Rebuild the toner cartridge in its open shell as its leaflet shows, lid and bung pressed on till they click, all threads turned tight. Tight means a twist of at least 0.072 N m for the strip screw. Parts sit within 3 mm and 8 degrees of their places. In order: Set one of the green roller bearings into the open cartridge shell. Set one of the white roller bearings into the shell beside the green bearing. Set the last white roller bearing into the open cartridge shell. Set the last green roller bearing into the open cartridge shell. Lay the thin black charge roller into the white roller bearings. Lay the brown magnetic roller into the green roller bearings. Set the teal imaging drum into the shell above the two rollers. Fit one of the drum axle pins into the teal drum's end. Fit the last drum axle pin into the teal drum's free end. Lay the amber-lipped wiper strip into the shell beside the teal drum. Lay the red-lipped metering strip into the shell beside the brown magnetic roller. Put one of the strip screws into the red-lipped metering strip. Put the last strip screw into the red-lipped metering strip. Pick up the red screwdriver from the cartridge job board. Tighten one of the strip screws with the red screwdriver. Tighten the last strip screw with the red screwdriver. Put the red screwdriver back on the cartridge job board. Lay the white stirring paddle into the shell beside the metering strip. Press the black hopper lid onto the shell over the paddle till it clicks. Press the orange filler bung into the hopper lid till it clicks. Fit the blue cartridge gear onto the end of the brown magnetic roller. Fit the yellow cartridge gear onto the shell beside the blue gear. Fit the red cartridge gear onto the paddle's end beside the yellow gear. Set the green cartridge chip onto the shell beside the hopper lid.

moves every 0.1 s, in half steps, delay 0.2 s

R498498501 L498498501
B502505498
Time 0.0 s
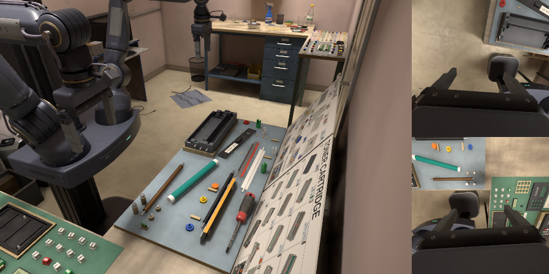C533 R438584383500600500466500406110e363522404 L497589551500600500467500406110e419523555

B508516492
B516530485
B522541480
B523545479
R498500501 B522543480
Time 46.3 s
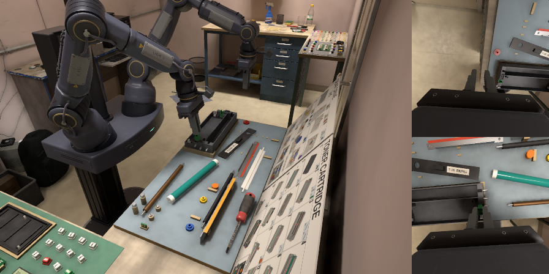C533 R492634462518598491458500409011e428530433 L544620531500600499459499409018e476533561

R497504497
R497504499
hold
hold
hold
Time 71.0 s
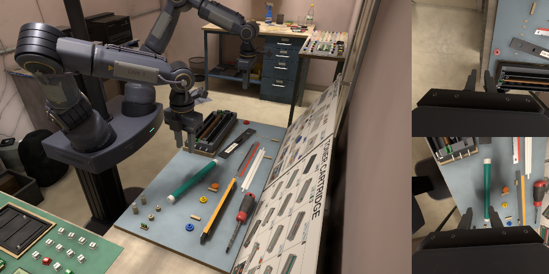C533 R483627417500600500580500440037e411542398 L543620531500600499459499409018e476533561

R493556479
R497538493
R497526497
R497514499
R498506501
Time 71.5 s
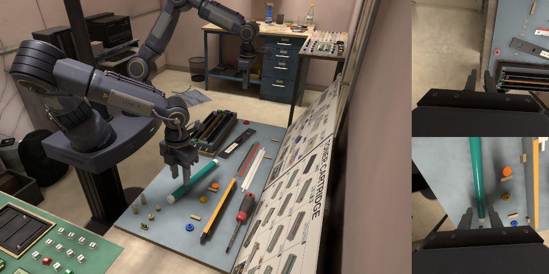C533 R481643407500600500578500438037e414547394 L543620531500600499459500409018e476533561

hold
hold
hold
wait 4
R501508502
R501518502502500499500
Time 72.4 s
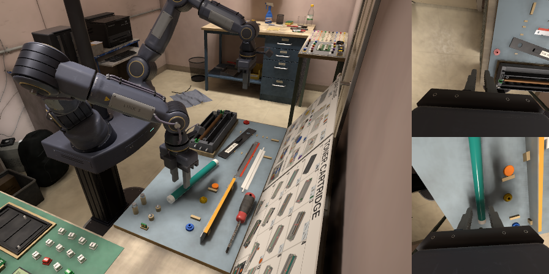C533 R481645407500600500578500438037e414547394 L543620531500600499459500409018e476533561

R501526502
R500530500
R500524500
R498514501
R498506501
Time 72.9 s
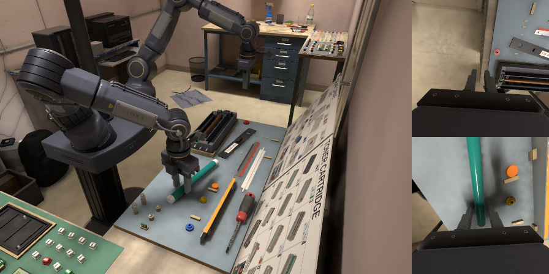C533 R481651408500600500578500438037e417551392 L543620531500600499459500409018e476533561

hold
hold
R498500501499500498492
hold
hold
hold
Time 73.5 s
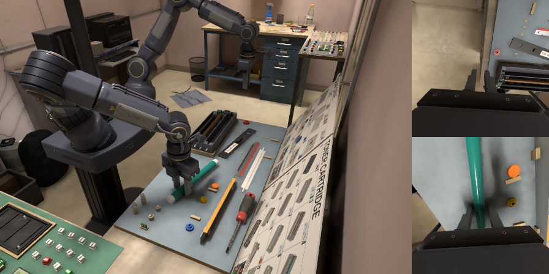C533 R481652408501600500578500438037e417551392 L543620531500600499459500409018e476533561

R500498500500500500492
hold
R498498501500500500492
hold
hold
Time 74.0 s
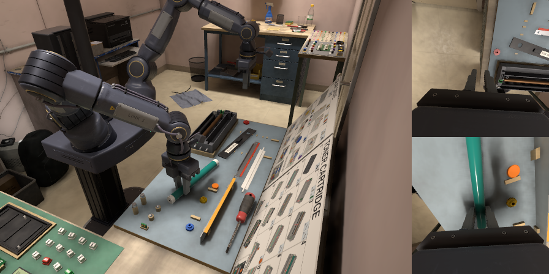C533 R482652408500600500578500438023e417551392 L543620531500600499459500409018e476533561

hold
R498492501
R498484501
R498468505
R500450515
R505424535499500498500
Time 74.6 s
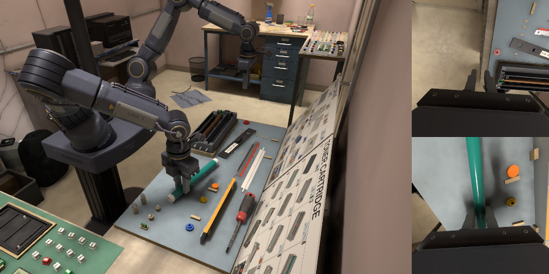C533 R481650408500600500578500438023e416549393 L543620531500600499459500409018e476533561

R507406556498496496500e482462530
R510408578497492493500e488464533
R513418595493492490500e498466540
R515432609492490486500e510470543
R518448615492488486500
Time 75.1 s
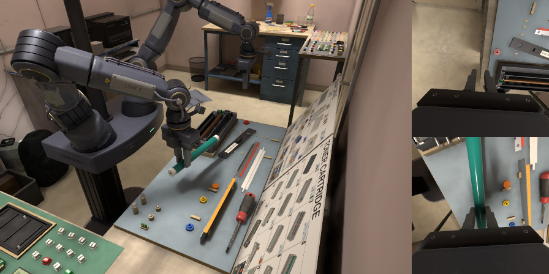C533 R484629422505600498580495441023e412539402 L543620531500600499459500409018e476533561

R518462621491486484500
R521478626491486484500
R521496626489486485500
R520514625488486483500
R517538608489488485500e575516561
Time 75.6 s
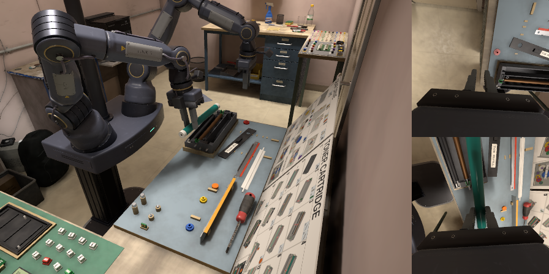C533 R490618454519598490585479451023e423535415 L543620531500600499459500409018e476533561

R512556591492490486500e573524557
R508560558494492492500
R502550530
R500534509
R497522503
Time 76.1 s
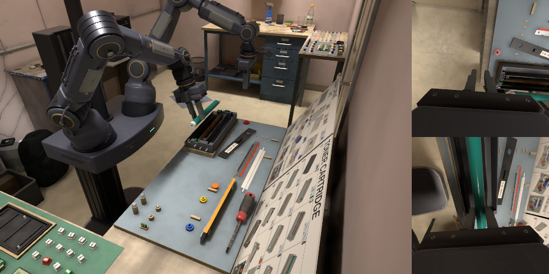C533 R494630477530594483586466462023e440540429 L544620531500600499459499409018e476533561

R497512499
R497506499
hold
hold
hold
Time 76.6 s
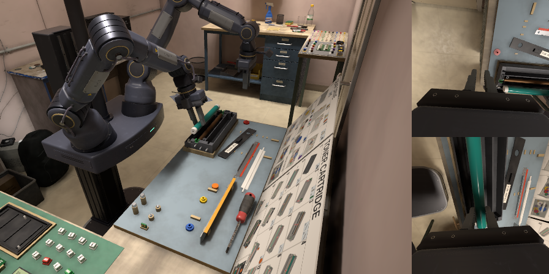C533 R494635478530594483586466462023e441541430 L544620531500600499459499409018e476533561

hold
hold
hold
hold
R497500499
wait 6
R497504499501500497500
R496512500
R496516500
